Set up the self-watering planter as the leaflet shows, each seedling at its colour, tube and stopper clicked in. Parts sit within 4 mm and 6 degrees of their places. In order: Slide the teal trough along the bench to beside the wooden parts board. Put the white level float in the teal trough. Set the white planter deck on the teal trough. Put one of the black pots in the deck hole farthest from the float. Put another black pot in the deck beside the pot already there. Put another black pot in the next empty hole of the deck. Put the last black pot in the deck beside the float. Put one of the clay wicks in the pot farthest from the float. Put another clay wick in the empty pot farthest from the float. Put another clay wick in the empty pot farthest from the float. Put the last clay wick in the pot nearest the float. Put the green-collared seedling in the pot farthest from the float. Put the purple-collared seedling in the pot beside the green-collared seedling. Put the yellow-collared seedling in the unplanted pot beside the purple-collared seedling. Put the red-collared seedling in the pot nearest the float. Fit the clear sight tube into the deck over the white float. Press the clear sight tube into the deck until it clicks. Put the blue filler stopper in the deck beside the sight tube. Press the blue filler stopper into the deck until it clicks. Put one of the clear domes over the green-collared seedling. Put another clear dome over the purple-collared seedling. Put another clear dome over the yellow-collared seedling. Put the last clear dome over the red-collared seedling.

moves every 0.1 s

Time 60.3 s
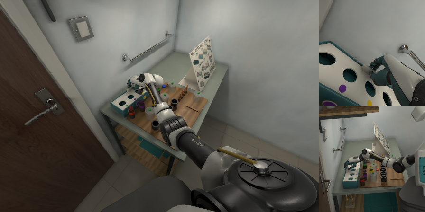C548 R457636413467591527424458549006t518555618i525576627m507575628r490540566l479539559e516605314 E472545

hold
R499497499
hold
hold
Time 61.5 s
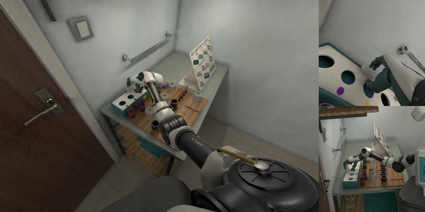C548 R457633413468591525423460550040t516525623i524579626m506580626r490540566l479539559e515604314 E472545

R502470494496499496500t499493501m500492499
R506468487496498496500i500496500
R513473476497496495500
R519484464497494495500
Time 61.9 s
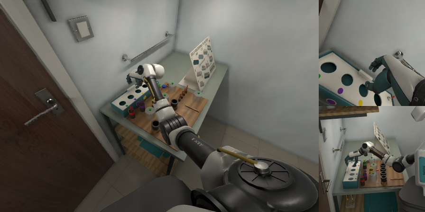C548 R461623407474594521419467549038t515521624i523574625m506574625r490540566l479539559e515604314 E472545

R524493456496492495500
R526497452496491495500
R527498451496491495500
R527499450496491495500
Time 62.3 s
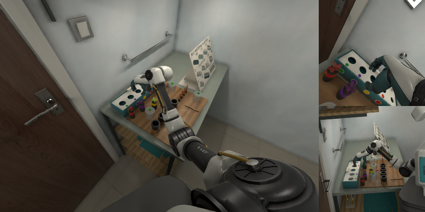C548 R471622389478597514412474541038t515521624i523574625m506574625r490540566l479539559e525614308 E472545

R526499450496491495500
R526499449496491495500
R527499450497491495500
R527499450497491494500
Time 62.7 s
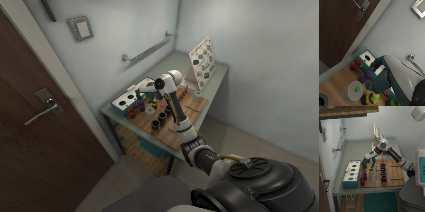C548 R482622370484598508407482531038t515521624i523574625m506574625r490540566l479539559e538621301 E472545

R526499450497491494500
R526499450497491494500
R525500453497491495500
R522502457497492495500
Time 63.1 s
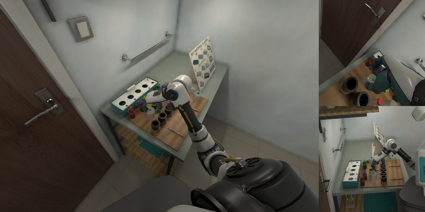C547 R493622352491599504403490521038t515521624i523574625m506574625r490540566l479539559e554623294 E472545

R515506468497494495500
R508508480497496495500
R503506492498498496500
hold
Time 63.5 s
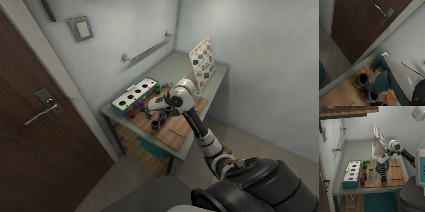C547 R496625345496600501401496517038t515521624i523574625m506574625r490540566l479539559e561623291 E472545

hold
hold
hold
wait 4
R498500499
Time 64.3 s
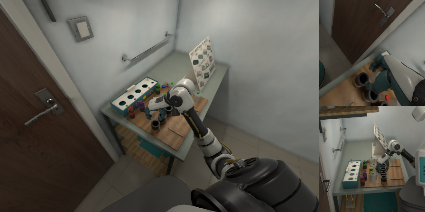C547 R496625345496600501401496516038t515521624i523574625m506574625r490540566l479539559e560623291 E472545

hold
hold
hold
Rt500493500i500506500m500506500
R500500499t500489500i500510500m500510500
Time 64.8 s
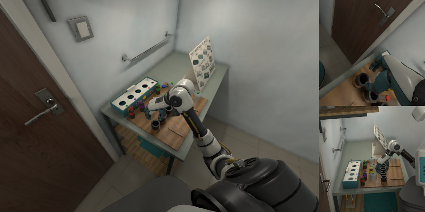C547 R496626345496600501401496516045t515517624i524577625m506577625r490540566l479539559e560623291 E472545

R500506499
R500512498
R500518498
R500521498
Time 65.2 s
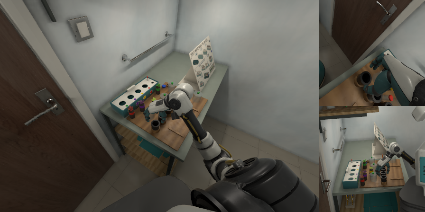C547 R497631345497600501401496517059t515510624i524583625m506584625r490540566l479539559e560625288 E472545

R499519499
R499515499
hold
R499502499
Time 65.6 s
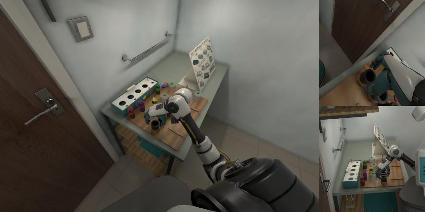C547 R496637345496600501401496516059t515510624i524583625m506584625r490540566l479539559e559627284 E472545

hold
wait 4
R500499499t500507500i500495500m500495500
R500499500
Ri500495500m500495500
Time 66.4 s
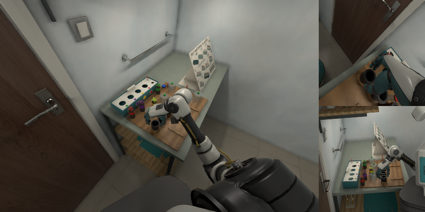C547 R497637345496600501401496516054t515513624i524581625m506581625r490540566l479539559e559627284 E472545

Rt500504500i500495500m500495500
Rt500504500i500495500m500495500
Ri500495500m500495500
Rt500501500i500499500m500499500
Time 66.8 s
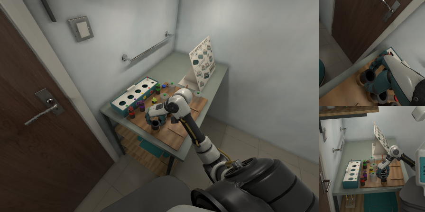C547 R497637345496600501401496516044t515516624i524575626m506575626r490540566l479539559e559627284 E472545

R499497499t501507499i500497499m500497499r500500499
R499489499t501514498i499495499m500495498r500500497l500500497
R499478499t501518497i499492499m500492498l501500497
R500462499r500500497
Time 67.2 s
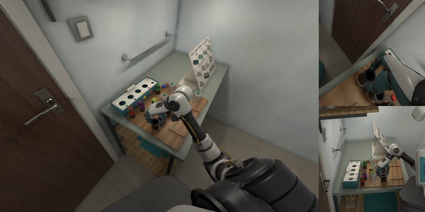C547 R496632345496600501401496516042t515518624i523575625m506575625r491540563l479539557e560626286 E472545

R500452501t501517497i499491499m500491498r500500497l501501498
R500449507l500500498
R501456514r500500497l500500498
R501470520t501518497l500500498
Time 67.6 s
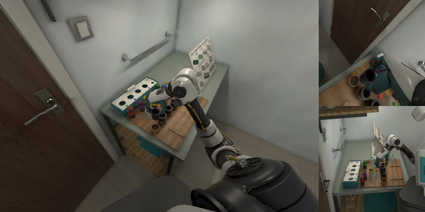C547 R497614349497600501401496516042t515518624i523574626m507575625r491540560l479540554e562618299 E472545

R501483525r499500497l500501498
R496494529
R488497532
R472499532r500501499l500501498
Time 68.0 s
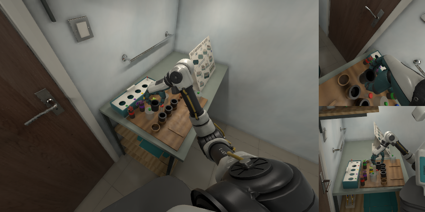C547 R494612361496600500401496516042t515518624i523574626m507575625r490540558l478541553e554615306 E472545

R458498530
R448498525
R444498522r500501499
R444498520
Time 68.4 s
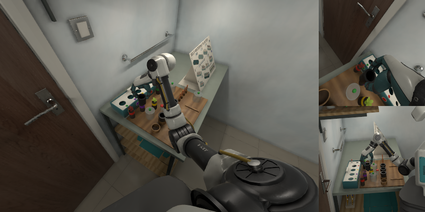C548 R475612371496600500401497516042t515518624i523574626m507575625r490541557l478541551e525612310 E472545

R444498520
R444498520r500502499
R445499520
R450503518
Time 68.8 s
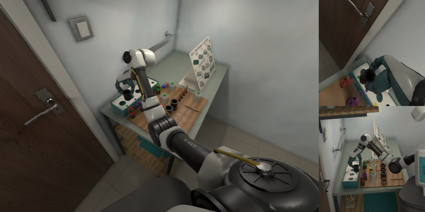C548 R454612379497600500401497516042t515518624i523574626m507575625r490543556l478541551e505601312 E472545

R458507515
R472513509
R486515504
R496511501
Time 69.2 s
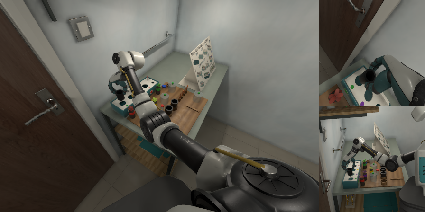C548 R444617383497600500401497516042t515518624i523574626m507575625r490543556l478541551e498595312 E472545

R499504499
hold
R499499498
hold
hold
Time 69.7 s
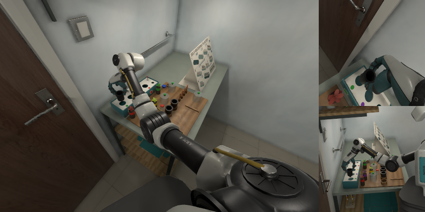C548 R444618383496600501401496516042t515518624i523574626m507575625r490543556l478541551e498596312 E472545

hold
hold
hold
R501498498
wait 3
R500501499499500499500
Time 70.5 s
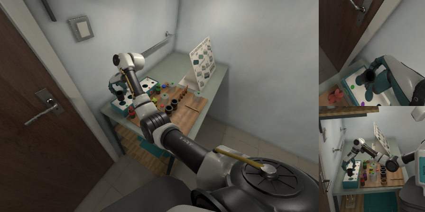C548 R444618383496600501401496516042t515518624i523574626m507575625r490543556l478541551e498596312 E472545

R500504499498500499500
R500508500
R500511499
R500515499
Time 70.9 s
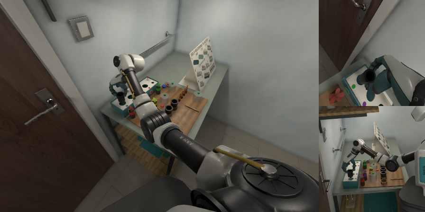C548 R444621383497600499401498516042t515518624i523574626m507575625r490543556l478541551e498596312 E472545

R500517498
R500521498
R500524498
R500525499
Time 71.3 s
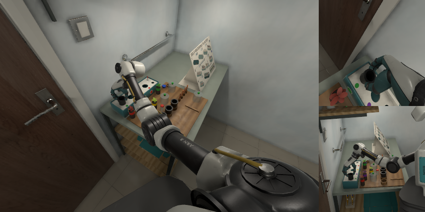C548 R444630383497600499401498516042t515518624i523574626m507575625r490543556l478541551e499599311 E472545

R500520499
R500511499
hold
hold
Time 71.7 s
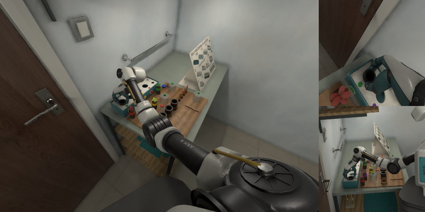C548 R445636383497600499401498516042t515518624i523574626m507575625r490543556l478541551e500600310 E472545

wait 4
Rt501509498i500496499m500496499
R499499498t499500500i500499500m500499500
Rt500498500i500502500m500502500
R500498498t500496500i500504500m500504500
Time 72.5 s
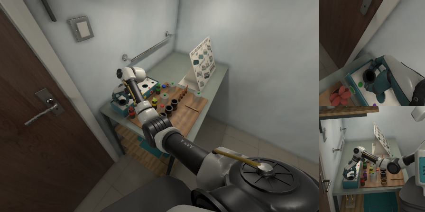C548 R444636383497600499401498517045t515516624i524575626m507576626r490543556l478541551e500600310 E472545

R500488499t500492500i500510500m500509500r500499502l500499501
R502479498500501500500i500508500r500496504l501498505
R508471496501503500500t500496500i500505500m500504500r500499505l500499504
R519472491501506500500r500499503l500499503
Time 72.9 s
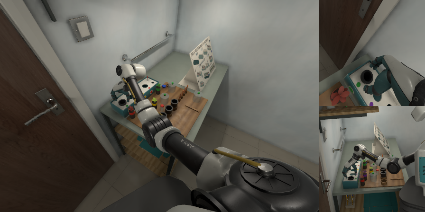C548 R446630382497600499402497518060t515509625i524584626m507584625r490541559l478540554e500600310 E472545

R533480485500510500500r500501504l500499504
R545491480500513500500l501499504
R553498477500516500500r500501503l501500504
R555499477500517500500r500500502
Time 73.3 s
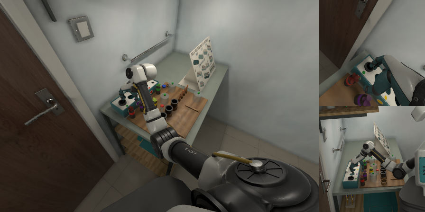C548 R461625376497600501406497534060t515509624i524584626m507584625r490542563l479539559e509612303 E472545

R556499476500517500500
R556499476500517499500
R556499476499517499500r500499501
R555499477499517500500
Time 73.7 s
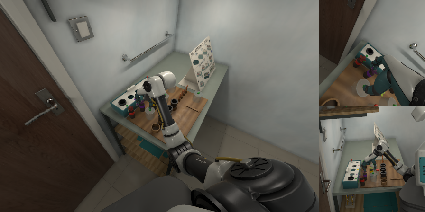C547 R483625368497600502416497555060t515509624i524584626m507584625r490541565l479539560e527624295 E472545

R553499478500516500500
R550499479500515499500
R538499483500512499500
R526499488500509500500
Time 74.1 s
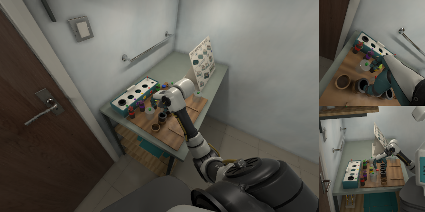C547 R502625360498600503429496571060t515509624i524584626m507584625r490540566l479539560e552626289 E472545

R512499493
hold
hold
hold
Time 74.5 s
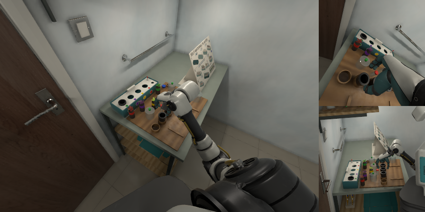C547 R506625359497600503432496573060t515509624i524584626m507584625r490540566l479539560e559625287 E472545

hold
hold
hold
R500505500
R500512500
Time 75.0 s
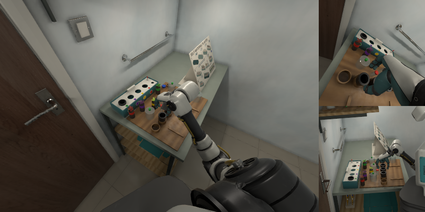C547 R506627359497600502432496573060t515509624i524584626m507584626r490540566l479539560e559626287 E472545

R500519500500500499500
R500521500
R499519499
R499515499
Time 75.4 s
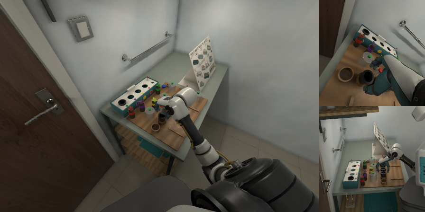C547 R506635359498600502432497573060t515509624i524584626m507584626r490540566l479539560e558628283 E472545

R500508499
hold
hold
hold
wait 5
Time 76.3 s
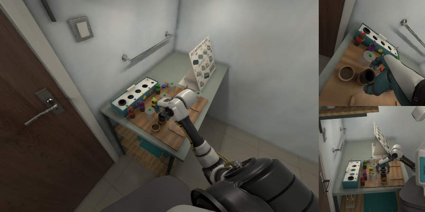C547 R506637359498600502432497573060t515509624i524584626m507584626r490540566l479539560e558628281 E472545

R498498500
hold
hold
R499499499
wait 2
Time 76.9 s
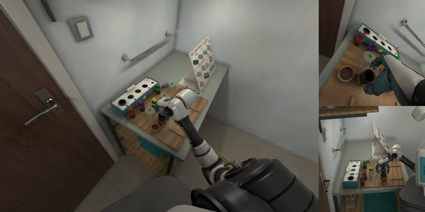C547 R506637360498600502432497573060t515509624i524584626m507584626r490540566l479539560e557628281 E472545

R499499498t500505500i500496500m500495500
hold
R500499498t500505500i500495500m500495500
Rt500504500i500495500m500495500
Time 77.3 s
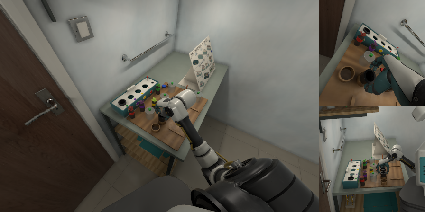C547 R506637359498600502432497573050t515514624i524580626m507579626r490540566l479539560e557628281 E472545

Rt500504500i500495500m500495500
R499499499t500504500i500494500m500495500
Rt500499500i500494500m500499500
R499497499i500494500
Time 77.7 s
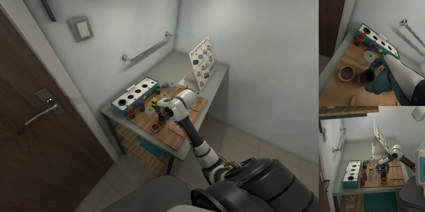C547 R506637359498600503432497573045t515515625i524574626m507575626r490540566l479539560e558628281 E472545

R499488499t501507499i500498499m500497499l500500499
R499476499t501516498i499496499m500493498r500500497l500500497
R499460500t502521496i499494498m499491497
R497450501t501518497i499492499l501500497
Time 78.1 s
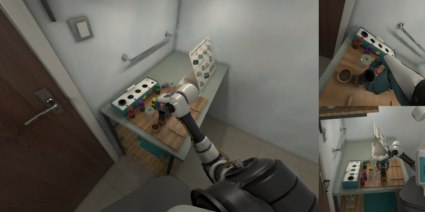C547 R506627359498600503432497573042t515517624i524574625m506574625r491540563l479539557e558627285 E472545

R490448506500498500500t501518497i499491499m500490498r500500497l501501498
R481456513500496500500l501501498
R468473523500493500500i499491498r500500497l500500498
R458486531500491500500r499500497l500500498
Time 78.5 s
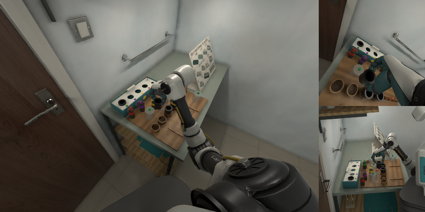C547 R497612366498600502427497569042t515517624i524573626m507574626r491540560l479540554e544622299 E472545

R451494535500489500500
R450497536501489500500r500501497l500501498
R451498536501489500500
R451498536501490501500
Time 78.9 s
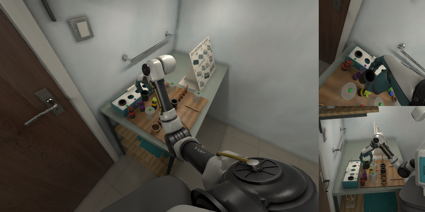C548 R478612380498600501418497557042t515517624i524573625m507574626r490541557l479541552e521614307 E472545

R450498537501489501500r499501499l500501499
R451500536501490500500
R455503534501490500500
R462507528501492500500r500502499
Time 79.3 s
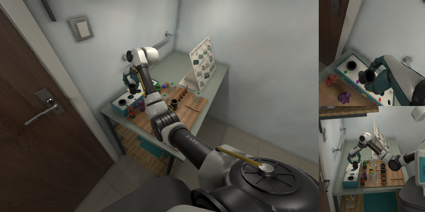C548 R460612394497600501411497545042t515517624i524573625m507574626r490542556l478542551e507599315 E472545

R475513518501495501500
R487516509
R497513503
hold
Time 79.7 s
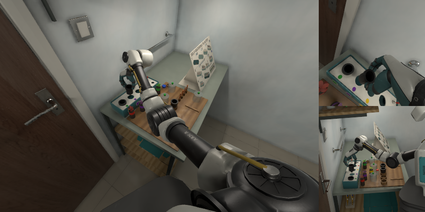C548 R455618397497600501409496542042t515517624i524573625m507574626r490543556l478542551e504593317 E472545

R500500499501500500500
hold
hold
R500498499
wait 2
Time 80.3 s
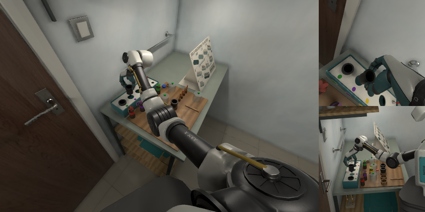C548 R455618398497600501409496542042t515517624i524573625m507574626r490543556l478542551e504593317 E472545

hold
hold
R500498498
hold
hold
Rt500518497m500490497
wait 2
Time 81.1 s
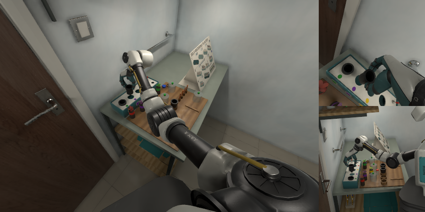C548 R455618397497600501409496542042t515517624i524573625m507574626r490543556l478542551e504593317 E472545

R499501498501500498500
R498504498501500496500
R497509498
R498511499
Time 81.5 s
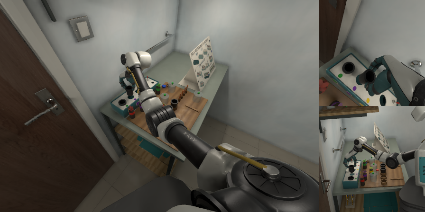C548 R454621398500600502409499542042t515517624i524573625m507574626r490543556l478542551e503593317 E472545

R500515499
R501518499
R501522499
R500524498
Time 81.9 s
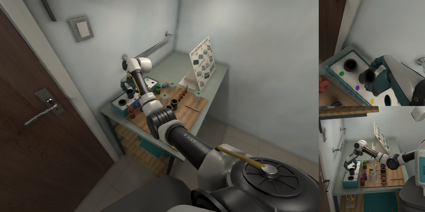C548 R455629398500600502409499542042t515517624i524573625m507574626r490543556l478542551e503595316 E472545

R499524498
R499519498
R500511498
hold
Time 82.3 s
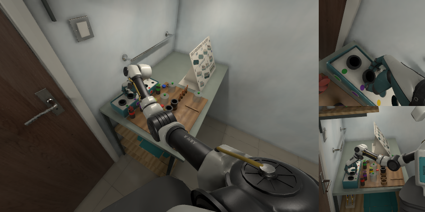C548 R455636397500600502409499542042t515517624i524573625m507574626r490543556l478542551e504597314 E472545

R500498499
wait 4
R500499499t501510499i499496500m500495499
Rt501500500i500499500m500499500
Rt500498500i500502500m500502500
R500497498t500496500i500504500m500504500
